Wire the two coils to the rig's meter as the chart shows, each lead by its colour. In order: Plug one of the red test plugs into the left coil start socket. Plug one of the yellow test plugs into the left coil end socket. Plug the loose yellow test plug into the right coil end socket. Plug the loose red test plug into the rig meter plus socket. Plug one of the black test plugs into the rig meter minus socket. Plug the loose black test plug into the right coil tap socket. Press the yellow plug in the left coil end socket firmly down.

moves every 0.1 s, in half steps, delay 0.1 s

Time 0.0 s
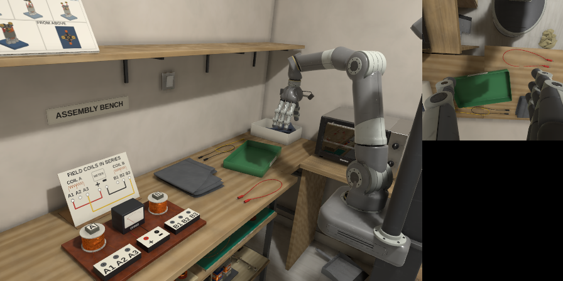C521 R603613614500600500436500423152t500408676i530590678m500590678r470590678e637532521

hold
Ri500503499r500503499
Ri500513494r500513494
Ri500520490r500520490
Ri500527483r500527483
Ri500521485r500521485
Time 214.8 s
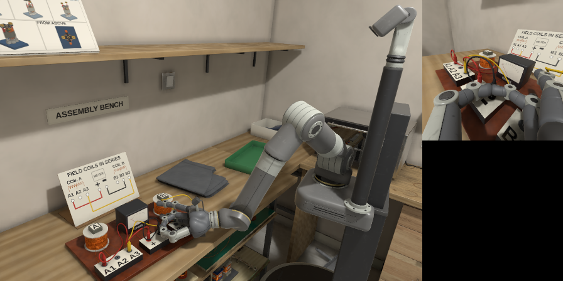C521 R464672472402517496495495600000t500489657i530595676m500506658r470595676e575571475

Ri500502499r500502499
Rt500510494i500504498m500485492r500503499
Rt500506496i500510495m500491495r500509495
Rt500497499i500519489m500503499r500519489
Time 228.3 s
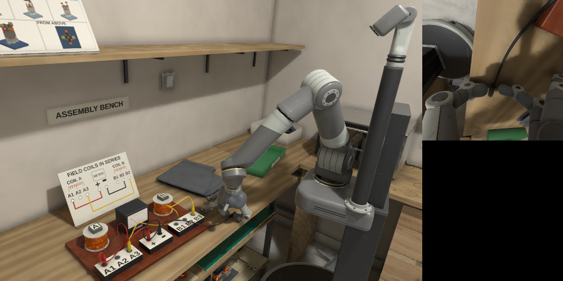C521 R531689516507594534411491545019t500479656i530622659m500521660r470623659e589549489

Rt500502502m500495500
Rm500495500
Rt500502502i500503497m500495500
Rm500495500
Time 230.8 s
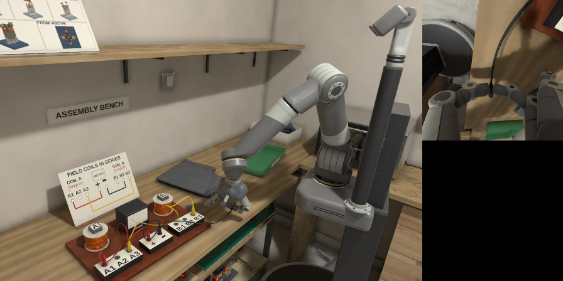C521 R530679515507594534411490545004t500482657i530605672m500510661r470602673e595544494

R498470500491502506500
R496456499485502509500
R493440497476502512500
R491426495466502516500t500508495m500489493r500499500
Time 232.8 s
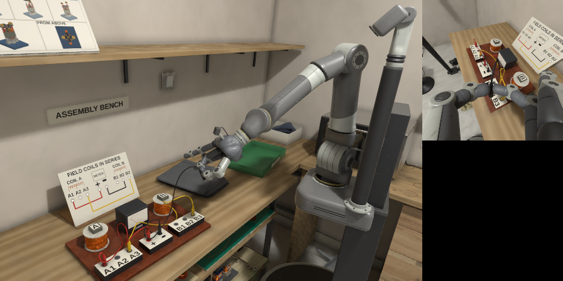C521 R496628487425563478470497595004t500483657i530606672m500510661r470594676e624528530

R482524454495546519500t500514491m500479486
R489532455495548521500t500515490m500478485
R496536462497550521500
R501538471499554518500
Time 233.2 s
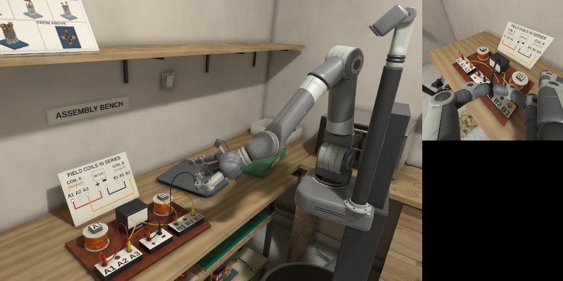C521 R493634479414551506507499600004t500483657i530606672m500510661r470594676e613531514

R507540479503556518500
R510540484505556517500
R511538490505556515500
R509536494507558515500
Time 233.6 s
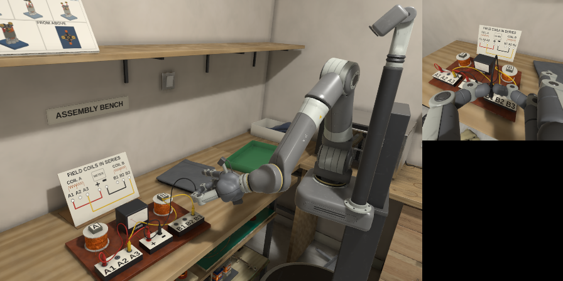C521 R495642477419540544548500588004t500483657i530606672m500510661r470594676e603542490

R506538499508556513500
R507542503508550511500
R505544507508542509500
R504546512505532507500
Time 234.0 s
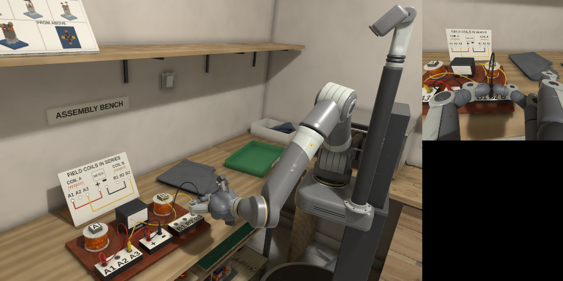C521 R497651479439531573577501564004t500483657i530606672m500510661r470594676e595559471

R500548514503522506500t500512492i500501499m500483490r500499501
R499542516503512504500t500508494i500500499m500488494r500496502
R498534512t500507495i500501499m500490495r500498501
R499524508500502500500i500504497
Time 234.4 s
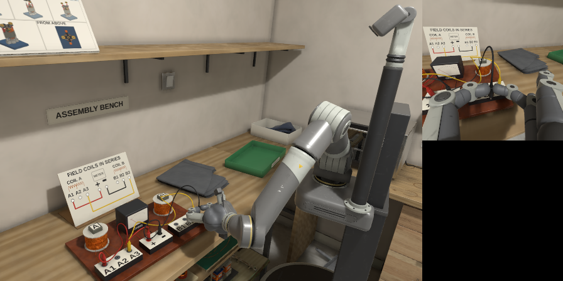C521 R497660482447528580584502555004t500483657i530601675m500510661r470592678e590569464

R499514506i500506496r500502499
R498506502
hold
hold
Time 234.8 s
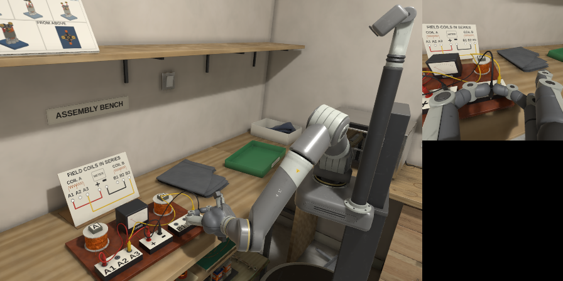C521 R497662483448528580584502554004t500483657i530601674m500510661r470594677e590570464

hold
R497500505
R489502510
R481504517
R475506522500502500500
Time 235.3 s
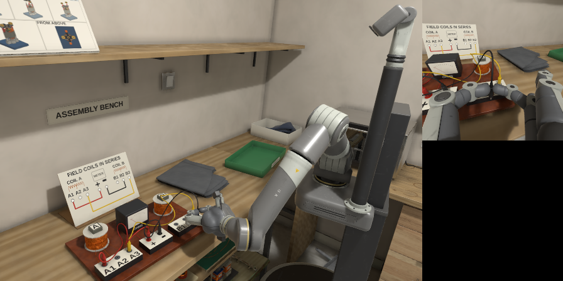C521 R496663484447528580584502554004t500483657i530601674m500510661r470594677e588571465

R472508529
R468508529500502498500
R470506527500502498500
R474504525500502500500
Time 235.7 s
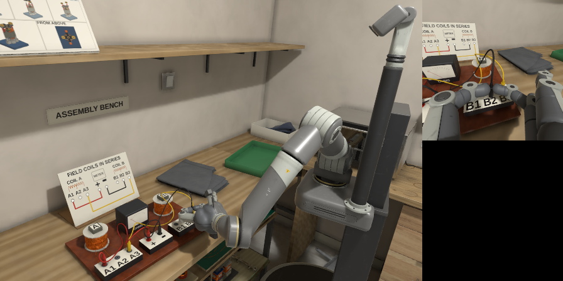C521 R489664490449528581585501552004t500483657i530601674m500510661r470594677e583573466

R479504520
R484504515
R489502510500500500500
R493500507
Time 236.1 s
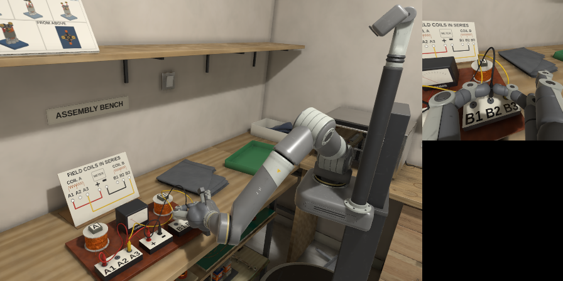C521 R485665494450528582585501552004t500483657i530601674m500510661r470594677e580574467

hold
R500500502
hold
hold
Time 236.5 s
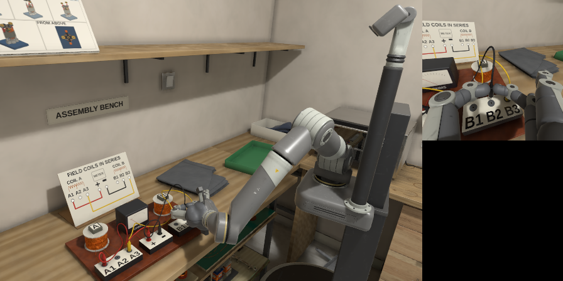C521 R484665495450528582586501552004t500483657i530601674m500510661r470594677e580574468

R502504500502502500500
R502510500
R502516500504502499500
R502516500
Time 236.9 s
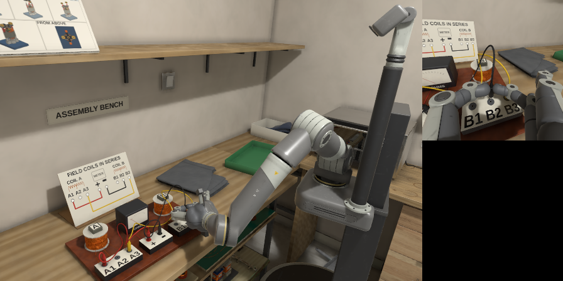C521 R484667494451527583586500551004t500483657i530601674m500510661r470594677e579577466

R500516500
R500512500
R500510500
hold
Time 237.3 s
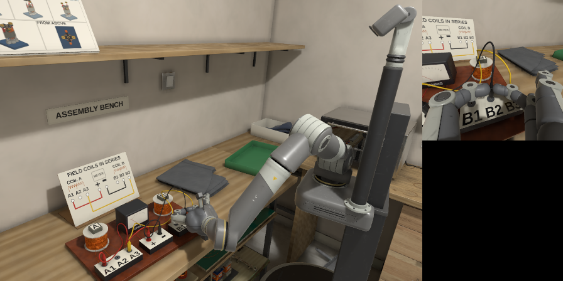C521 R484670494451526583586500550004t500483657i530601674m500510661r470594677e579579465

R502504500
hold
hold
R500500502t500509494i500506496m500488494
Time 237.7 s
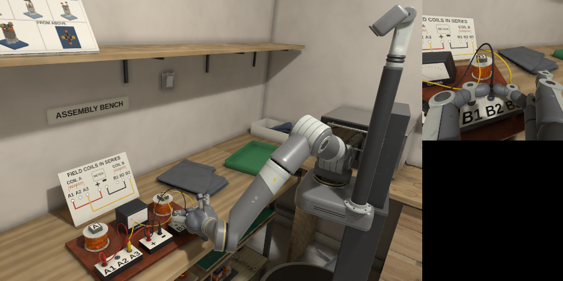C521 R484671494451526583586500550004t500483657i530601674m500510661r470594677e578580465

Rt500511492m500485491r500501499
R500502500t500512491m500483489
R502506500t500514491i500506496m500480488
R502508500t500515490m500478486
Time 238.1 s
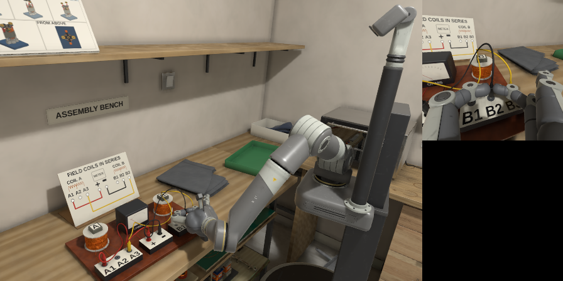C521 R484671494451526583586500550004t500483657i530602674m500510661r470594676e578580465

R500508500
hold
hold
R502502500t500511493i500504497m500483490
